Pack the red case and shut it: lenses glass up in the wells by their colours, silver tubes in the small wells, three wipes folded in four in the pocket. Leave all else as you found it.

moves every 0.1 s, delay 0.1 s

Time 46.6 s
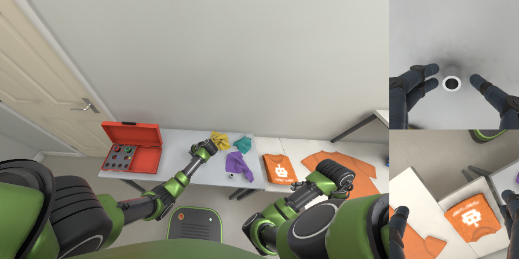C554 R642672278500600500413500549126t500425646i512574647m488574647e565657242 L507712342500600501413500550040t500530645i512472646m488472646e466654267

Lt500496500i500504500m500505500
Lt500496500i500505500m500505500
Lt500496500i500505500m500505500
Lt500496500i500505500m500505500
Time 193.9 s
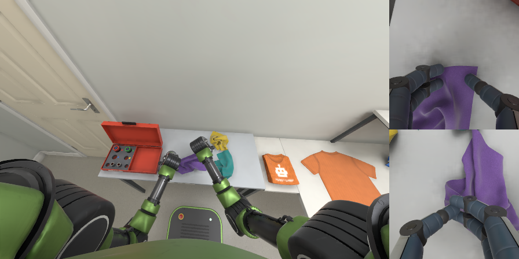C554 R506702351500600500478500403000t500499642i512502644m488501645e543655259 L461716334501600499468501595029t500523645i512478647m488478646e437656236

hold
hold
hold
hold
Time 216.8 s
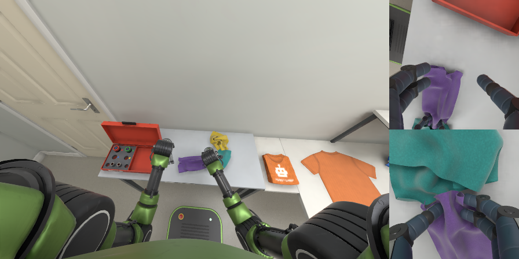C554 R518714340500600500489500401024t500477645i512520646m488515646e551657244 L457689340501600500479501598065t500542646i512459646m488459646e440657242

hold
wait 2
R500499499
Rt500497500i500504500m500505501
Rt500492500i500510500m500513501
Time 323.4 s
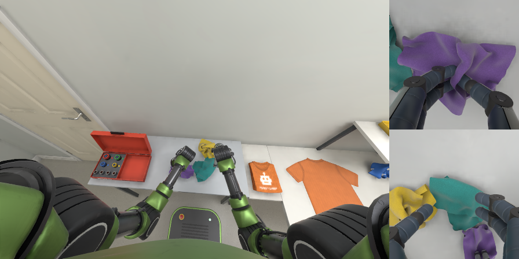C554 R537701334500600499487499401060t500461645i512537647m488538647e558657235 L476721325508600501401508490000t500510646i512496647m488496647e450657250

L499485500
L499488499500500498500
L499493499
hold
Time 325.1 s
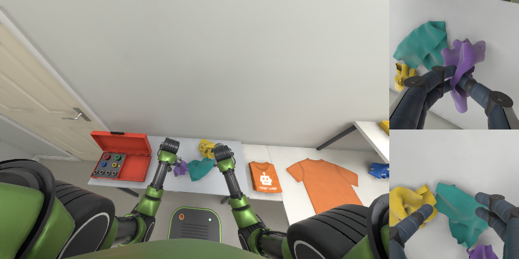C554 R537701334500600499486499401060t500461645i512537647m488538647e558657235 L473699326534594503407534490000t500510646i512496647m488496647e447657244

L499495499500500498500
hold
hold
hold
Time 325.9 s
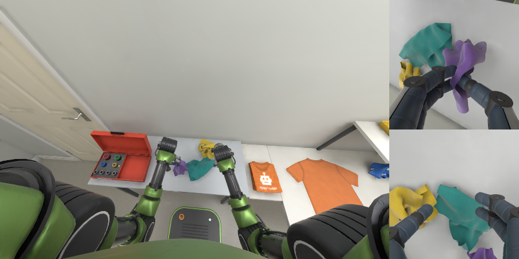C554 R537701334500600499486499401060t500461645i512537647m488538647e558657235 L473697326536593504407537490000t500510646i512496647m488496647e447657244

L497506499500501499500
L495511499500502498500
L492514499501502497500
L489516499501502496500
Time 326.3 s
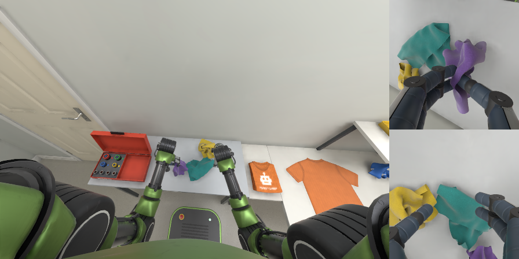C554 R537701334500600499486499401060t500461645i512537647m488538647e558657235 L472700326538593503408538491000t500510646i512496647m488496647e447657243

L486516499501502496500
L484516500500502496500
L483515499500502495500
L482514500501501495500
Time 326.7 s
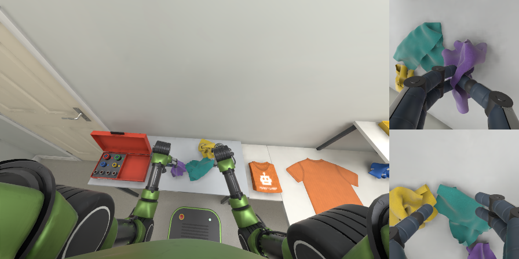C554 R537701334500600499486499401060t500461645i512537647m488538647e558657235 L466707326544590502410544494000t500510645i512496647m488496647e447657240

L481514499501501495500
L480513500501501495500
L481513499501501495500
L481513500501501495500
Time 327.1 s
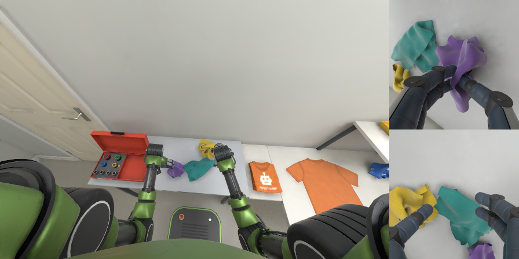C554 R537701334500600499486499401060t500461645i512537647m488538647e558657235 L460711326549587502413549496000t500510645i512496647m488496647e447657239

L481513500500501496500
L480513500500501496500
L480513500500501496500
L480513499501501496500
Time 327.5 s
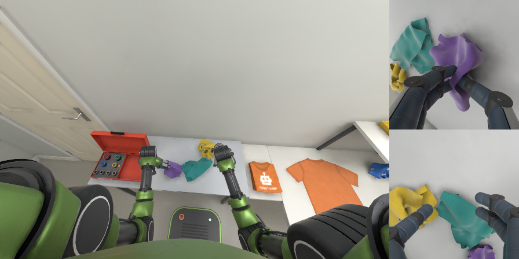C554 R537701334500600499486499401060t500461645i512537647m488538647e558657235 L453716326554584501416554497000t500510645i512496647m488496647e448657240

L481512500501501496500
L481512499500501496500
L480512500500501496500
L480512500500501496500
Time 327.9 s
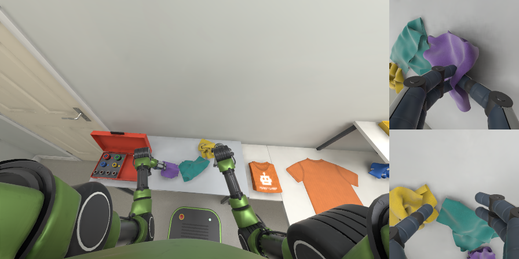C554 R537701334500600499486499401060t500461645i512537647m488538647e558657235 L445721326560580501420560498000t500509645i512496647m488496647e448657243

L481512500500501496500
L483511499500501496500
L485510499501501497500
L488507499
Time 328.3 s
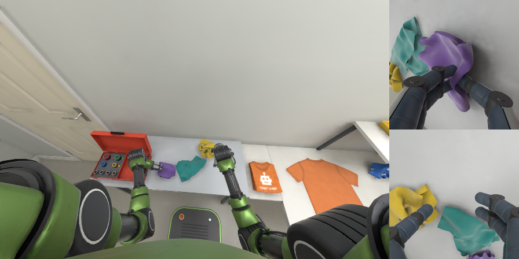C554 R537701334500600499486499401060t500461645i512537647m488538647e558657235 L439726326564577500423564500000t500509645i512496647m488496647e447657247

L492505499500500499500
hold
hold
hold
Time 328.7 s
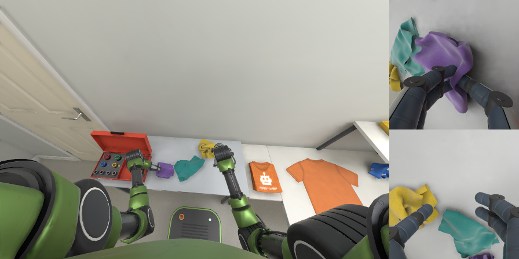C554 R537701334500600499486499401060t500461645i512537647m488538647e558657235 L437727326565576500424565500000t500509645i512496647m488496647e446657248

hold
Lt500479488i500517491
Lt500485492i500510494m500510494
Lt500499498i500497498m500496498
Lt500508500i500487500m500487500
Lt500511501i500486500m500487500
Lm500489501
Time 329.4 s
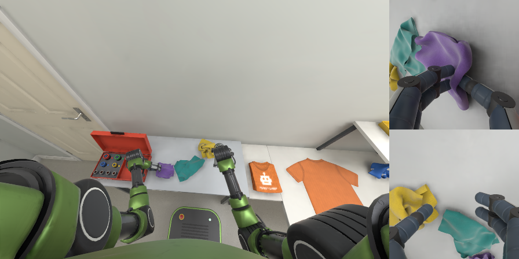C554 R537701334500600499486499401060t500461645i512537647m488538647e558657235 L437727326565576500424565499011t500515645i512487646m488486646e446657248

Lt500504500i500495500m500495500
Lt500501500i500499500m500499500
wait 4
R498500500t500508500i500492500m500491500 L496494499t500503500i500497500m500497500
R495501501t500512500i500488500m500488500 L492486499
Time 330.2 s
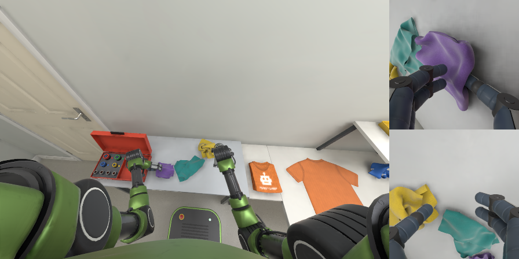C554 R537701334500600499486499401057t500462645i512536647m488536647e558657235 L437727326565576500424565499021t500520645i512482646m488482646e446657248

R491502503t500512500i500488500m500488500 L488477498501501500500
R488502504t500503499i500497499m500497499 L488471497501502501500
R486502506500499500500t500502500i500497500m500497500 L492474496503505504500
R485503506t500503500i500498500m500498500 L498480496505510508500
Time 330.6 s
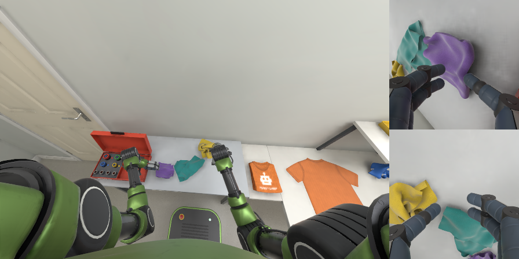C554 R533702336500600499487499401038t500472645i512527646m488527646e557657237 L432718326563577500423563502026t500522645i512479646m488479646e447657247

R484504506t500504500i500497500m500497500 L502485496506513510500
R483504506t500501500i500499500m500499500 L504486495507514511500
R484504506 L504486495508514511500
R484504506501499500500 L505486494508514511500
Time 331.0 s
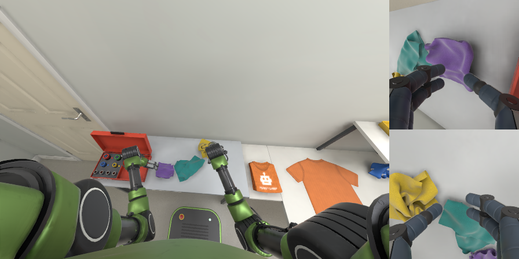C554 R527704339500600499487499401033t500474645i512525647m488525647e556657241 L433713324552585497417552521026t500522645i512479646m488479646e449657241

R483504507 L505486495508514511500
R483504507 L506487494507513511500
R483504507500499500500 L506488494507513511500
R484503507 L507489494507514511500
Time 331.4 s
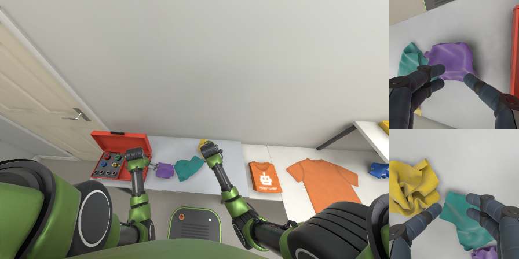C554 R522705341500600500488500401033t500474645i512525647m488525647e554656244 L434709323541591497416539537026t500522645i512479646m488479646e450656236

R483504506 L507490493507514511500
R483504506 L507491493507515511500
R483504506 L507492494506515509500
R484505506500499501500 L507493494504517507500
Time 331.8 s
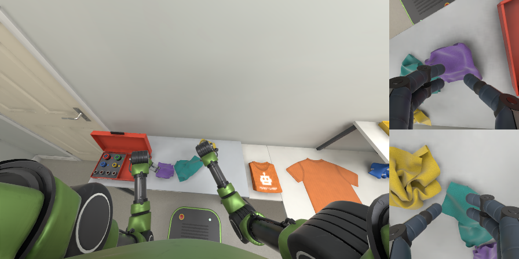C554 R515707344501600499489499401033t500474645i512525647m488525647e551656250 L437705321526597499421522557026t500522645i512479646m488479646e451655226

R485506506 L507494495503518506500
R485508506 L507496494503518506500
R485509506 L507497494503518506500
R486511505 L507498494503518507500
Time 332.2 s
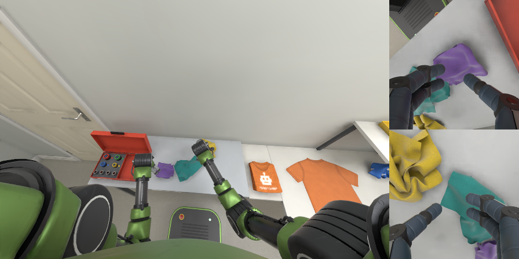C554 R510710346500600499490499401033t500474645i512525647m488525647e549655253 L439704319519598498432515572026t500522645i512479646m488479646e450654223

R489513503 L507498494503518507500
R491514502 L508499494503518506500
R492516502 L508499494503518506500
R493516502 L508499494503517506500
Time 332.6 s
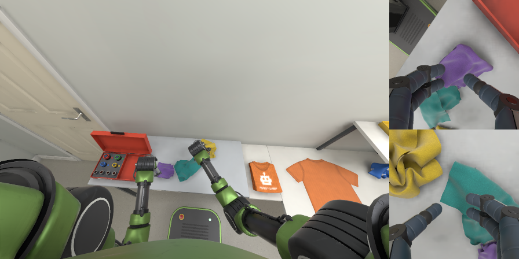C554 R505715348500600499490499401033t500474645i512525647m488525647e546654256 L441704317509600498452506587026t500522645i512479646m488479646e449652217

R494515501 L507500494502516505500
R496513500 L506500495502514505500
R497510500 L504500496502510504500
R498507500 L503499497501507503500
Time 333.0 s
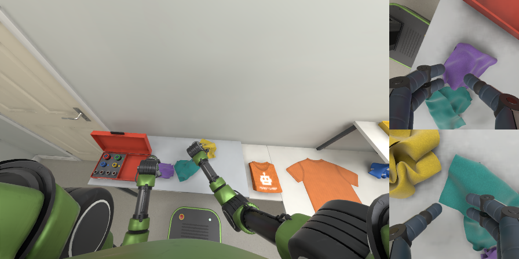C554 R503720349500600499490499401033t500474645i512525647m488525647e545654258 L443704316502600499467501595026t500522645i512479646m488479646e447651213

L502499498501504501500
hold
hold
hold
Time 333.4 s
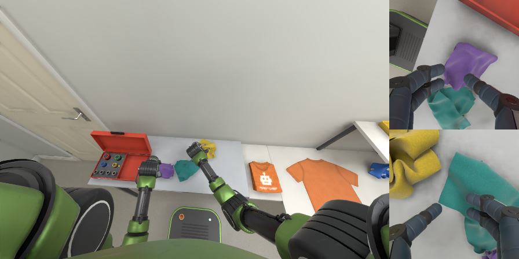C554 R503721349500600499490499401033t500474645i512525647m488525647e545653258 L444704316501600500471500596026t500522645i512479646m488479646e447651212

R499505501
R498512502
R497516503
R497516502
R498510501
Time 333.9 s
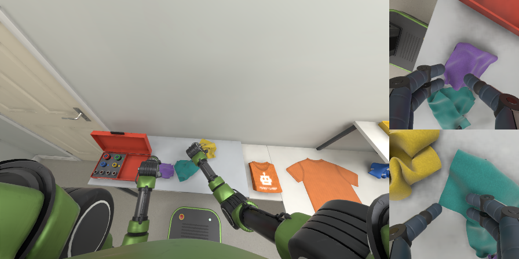C554 R502725350500600499490499401033t500474645i512525647m488525647e544653260 L443704316501600500471500596026t500522645i512479646m488479646e447651212

hold
R500500500
hold
hold
hold
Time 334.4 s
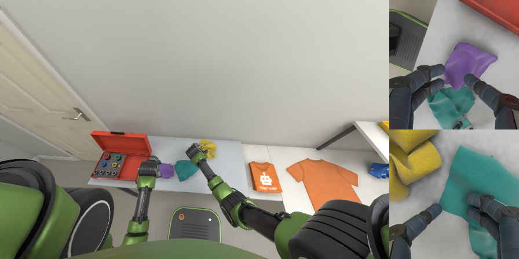C554 R502728350500600499490499401033t500474645i512525647m488525647e543653261 L443704316501600500471500596026t500522645i512479646m488479646e447651212

R501501499
R501502499
R501504499
R500505499
R500506499
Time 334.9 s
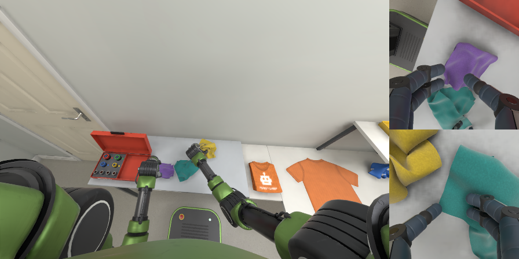C554 R502729350500600499490499401033t500474645i512525647m488525647e543652261 L444704315501600500471500596026t500522645i512479646m488479646e447651212

R500506499
R500506499
R501499499
hold
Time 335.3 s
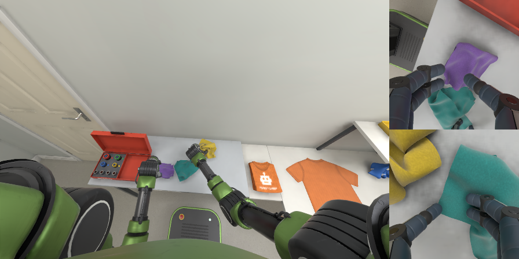C554 R501730350500600499490499401033t500474645i512524646m488524646e543652262 L444704316501600500471500596026t500522645i512479646m488479646e447651213

hold
hold
hold
hold
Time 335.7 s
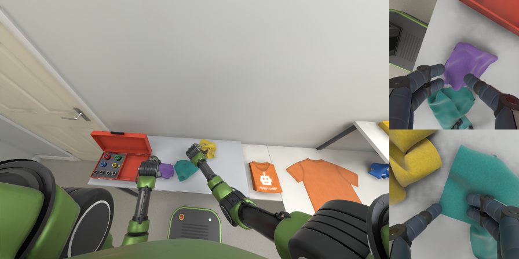C554 R502730350500600499490499401034t500474645i512525646m488525647e543652261 L444704315501600500471500596026t500522645i512479646m488479646e447651212

Rt500504500i500495500m500495500
hold
R500500499t500504500i500495500m500495500
Rt500504500i500495500m500495500
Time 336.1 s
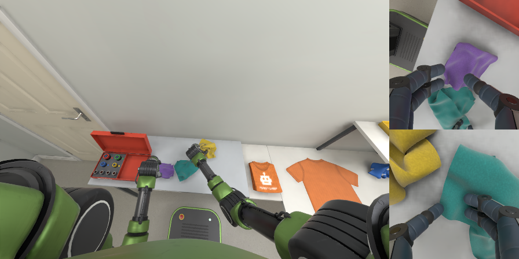C554 R502730350500600499490499401026t500478645i512520647m488520647e543652261 L443704316501600500471500596026t500522645i512479646m488479646e447651212

R500501499t500504500i500495500m500495500
Rt500504500i500495500m500495500
Rt500504500i500495500m500495500
Rt500504500i500495500m500495500
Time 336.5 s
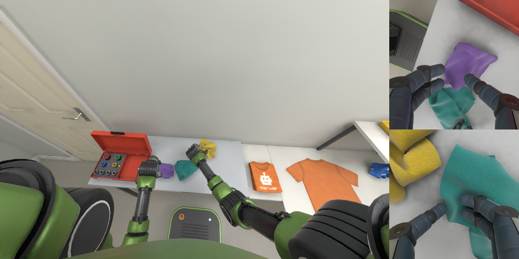C554 R501730350500600499490499401015t500482645i512515646m488515646e543652261 L444704316501600500471500596026t500522645i512479646m488479646e447651212

R501502499t500504500i500495500m500495500
Rt500504500i500495500m500496500
R501501498t500504500i500496500m500496500
Rt500504500i500496500m500496500
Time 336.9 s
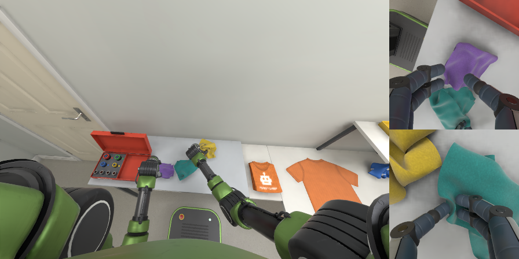C554 R501730351500600499490499401005t500487645i512509646m488509646e543652262 L444704316501600500471500596026t500522645i512479646m488479646e447651212

Rt500504500i500496500m500496500
Rt500504500i500496500m500496500
R501502499t500504500i500496500m500496500
Rt500505500i500495500m500495500
R501502498t500501500m500495500
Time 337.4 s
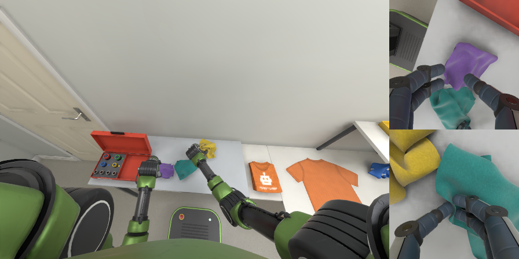C554 R501730350500600499490499401000t500490646i512506647m488506647e543652261 L444704316501600500471500596026t500522645i512479646m488479646e447651212

R501502498t500503499i500498499m500498499
R501502498t500512495i500491496m500491496
R501501499t500520490i500485492m500486492
Rt500523488i500482491m500482491
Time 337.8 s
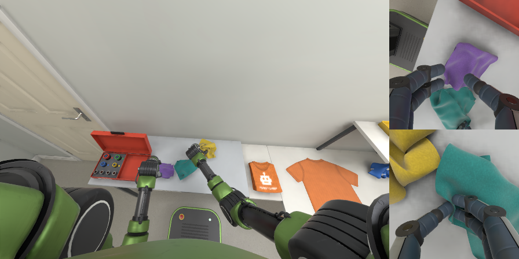C554 R501730351500600499490499401000t500490646i512505647m488505647e543652262 L444704316501600500471500596026t500522645i512479646m488479646e447651213

Rt500522488
Rm500484492
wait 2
R501496499
R502493498
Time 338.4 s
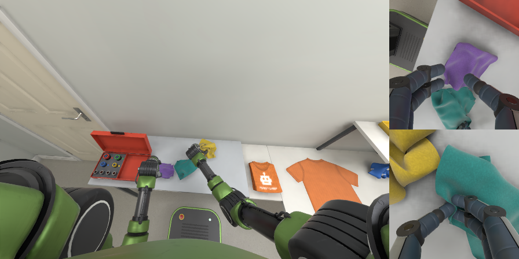C554 R501730350500600499490499401000t500492645i512505647m488503646e543652261 L444704316501600500471500596026t500522645i512479646m488479646e447651212

R502487498
R503482497
R504478496
R506477494
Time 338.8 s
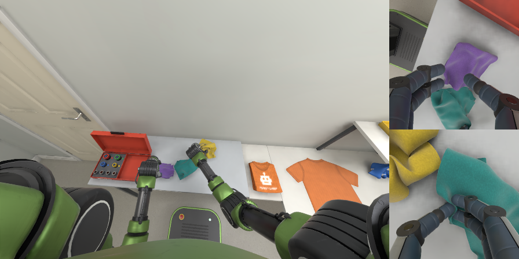C554 R502726350500600499490499401000t500492645i512505647m488503646e544653260 L444704315501600500471500596026t500522645i512479646m488479646e447651212

R508477493
R510478492
R512479491
R513479490
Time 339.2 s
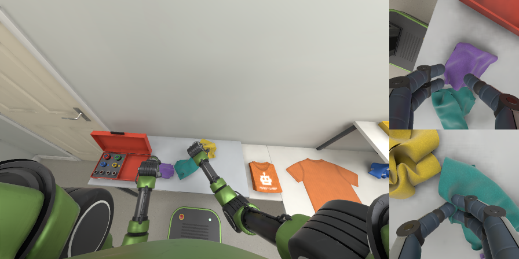C554 R505717347500600499490499401000t500492645i512505647m488503646e547654255 L444704316501600500471500596026t500522645i512479646m488479646e447651212

R514480488500501500500
R514481488
R514482488500501499500
R514481489
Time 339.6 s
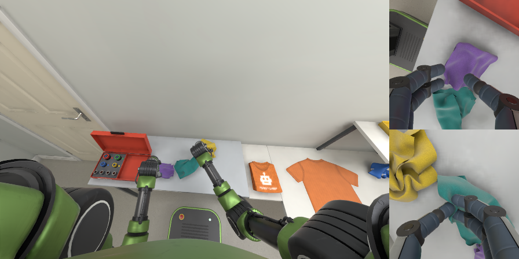C554 R510710344500600500489500401000t500492645i512505647m488503646e550656250 L443704316501600500471500596026t500522645i512479646m488479646e447651212

R514481488500501500500
R515481488500501500500
R515482488
R514482488
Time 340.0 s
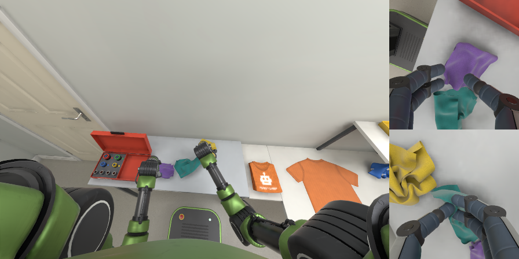C554 R515703340500600500488500401000t500492645i512505647m488503646e553656246 L443704316501600500471500596026t500522645i512479646m488479646e447651212

R513483489500501500500
R511486491
R509489493
R506492495
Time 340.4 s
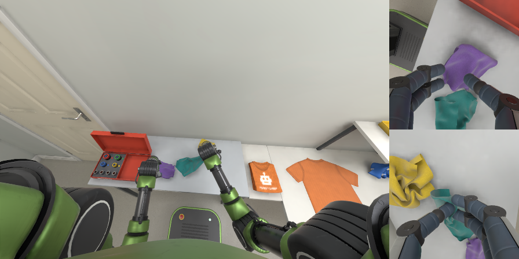C554 R519698337500600500487500401000t500492645i512505647m488503646e554657243 L443704316501600500471500596026t500522645i512479646m488479646e447651213

R503495496
hold
hold
hold
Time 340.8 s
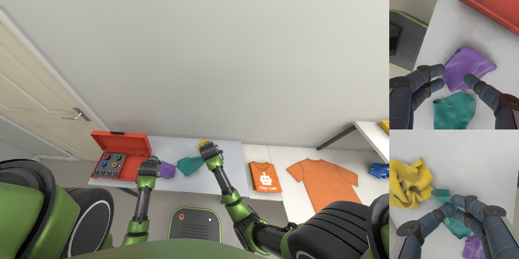C554 R520696335500600500487500401000t500492645i512505647m488503646e555657242 L443704316501600500471500596026t500522645i512479646m488479646e447651212

hold
R497496500
R494493500
R490487501
R487484501
R484480502
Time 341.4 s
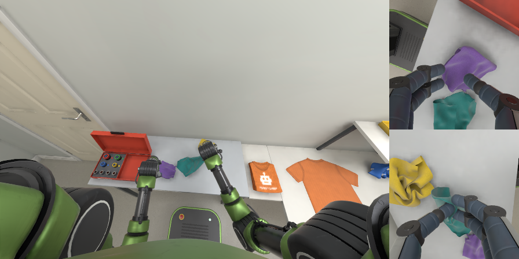C554 R519694336500600500487500401000t500492645i512505647m488503646e554657243 L443704316501600500471500596026t500522645i512479646m488479646e447651212

R482478502
R481477502
R480476502
R479477501499500500500
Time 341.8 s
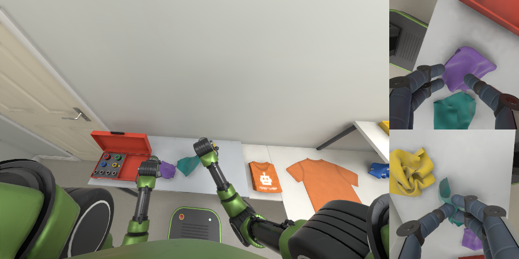C554 R512687337500600500487500401000t500492645i512505647m488503646e551656248 L443704316501600500471500596026t500522645i512479646m488479646e447651212

R479477501
R478478501500501500500
R478478501
R477479500500501500500
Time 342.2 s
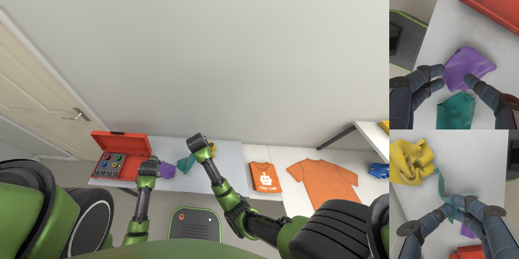C554 R504678338500600499486500401000t500492645i512505647m488503646e545654255 L443704316501600500471500596026t500522645i512479646m488479646e447651212

R477480499500501500500
R476480499500502500500
R477481499
R479482499
